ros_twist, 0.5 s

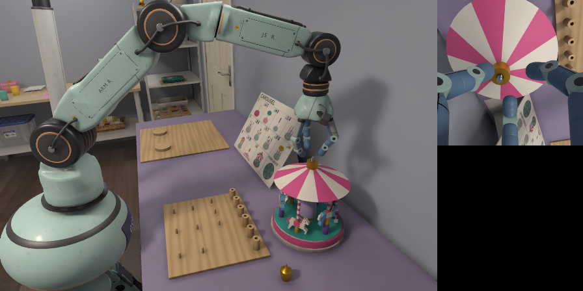R 594 -155 282, 0 0 -100, -68 74 0, 40, tips 0 -28 147, 24 13 147, -24 14 146. Base. Camera 198 -738 616, 22 88 -42, 96 -27 -5

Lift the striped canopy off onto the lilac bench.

twist: {linear: {x: 0.033, y: 0.021, z: 0.004}, angular: {x: 0.00, y: 0.02, z: 0.00}}
gripper: {position: 0.040}
thumb: {thumb_x: 0.000, thumb_y: 0.000, thumb_z: 0.000}
index: {index_x: 0.000, index_y: 0.000, index_z: 0.000}
middle: {middle_x: 0.000, middle_y: 0.000, middle_z: 0.000}
cmd_vel: {linear: {x: 0.000, y: 0.000}, angular: {z: 0.000}}
